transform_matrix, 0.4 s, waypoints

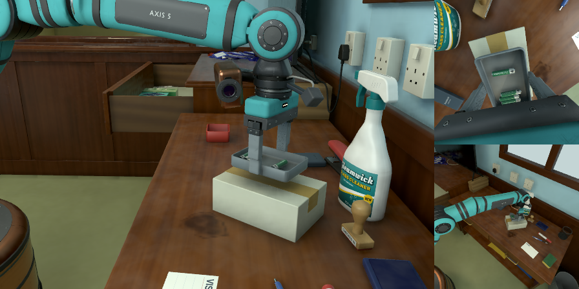R 983 -262 113, 0 0 -100, -60 -80 0, 84. Camera 901 -911 376, -2 94 -34, 100 2 1
matrix: 0.801 -0.599 -0.004 0.983 -0.599 -0.801 0.001 -0.262 -0.004 0.002 -1.000 0.113; gripper: 0.084

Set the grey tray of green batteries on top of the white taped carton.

matrix: 0.799 -0.601 -0.003 0.984 -0.601 -0.799 -0.002 -0.266 -0.002 0.003 -1.000 0.109; gripper: 0.073
